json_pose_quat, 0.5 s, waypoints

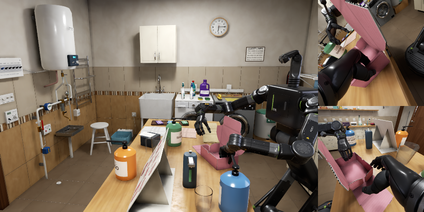R 508 -158 1002, -29 55 -78, 78 61 14, 78, tips 15 0 124, 21 93 125, 4 93 125, -13 94 121, -26 91 108. L 468 109 909, -3 -14 -99, 19 97 -14, 3, tips 16 -36 124, 18 -56 126, 5 -53 125, -12 -48 121, -27 -50 108. Base. Camera 1082 1211 1537, -16 -96 -23, -99 17 -1
{"right": {"position": [0.508, -0.158, 1.002], "rotation": [0.263, -0.395, -0.857, -0.202], "gripper": 0.078, "thumb": [0.015, 0.000, 0.124], "index": [0.021, 0.093, 0.125], "middle": [0.004, 0.093, 0.125], "ring": [-0.013, 0.094, 0.121], "little": [-0.026, 0.091, 0.108]}, "left": {"position": [0.468, 0.109, 0.909], "rotation": [0.006, -0.095, -0.993, 0.069], "gripper": 0.003, "thumb": [0.016, -0.036, 0.124], "index": [0.018, -0.056, 0.126], "middle": [0.005, -0.053, 0.125], "ring": [-0.012, -0.048, 0.121], "little": [-0.027, -0.050, 0.108]}, "base": [0.000, 0.000, 0.000]}

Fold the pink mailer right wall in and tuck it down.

{"right": {"position": [0.508, -0.159, 1.002], "middle": [0.003, 0.093, 0.125], "little": [-0.027, 0.094, 0.107]}, "left": {"position": [0.469, 0.108, 0.909], "gripper": 0.000, "thumb": [0.019, -0.069, 0.108], "index": [0.020, -0.035, 0.117], "middle": [0.005, -0.044, 0.121], "ring": [-0.012, -0.045, 0.119]}}
